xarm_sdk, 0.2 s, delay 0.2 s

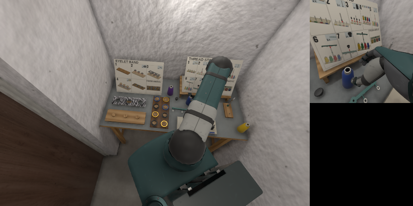R 401 -414 138, 55 0 -84, 0 -100 0, 55, tips 15 12 125, 21 82 126, 4 82 125. Base. Camera 1 143 1073, 46 -23 -86, -44 -90 0
arm.set_servo_cartesian([401.5, -414.1, 137.9, 179.9, -33.2, -0.1])
arm.set_gripper_position(488)
arm.move_thumb(15.0, 11.8, 124.5)
arm.move_index(21.0, 81.6, 125.7)
arm.move_middle(4.4, 82.0, 125.4)
base.move(0.0, 0.0, 0.0)

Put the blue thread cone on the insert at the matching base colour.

arm.set_servo_cartesian([411.1, -414.5, 123.9, 179.9, -33.2, 0.4])
arm.set_gripper_position(489)
arm.move_thumb(15.1, 11.5, 124.5)
arm.move_index(21.0, 81.8, 125.7)
arm.move_middle(4.4, 82.2, 125.5)
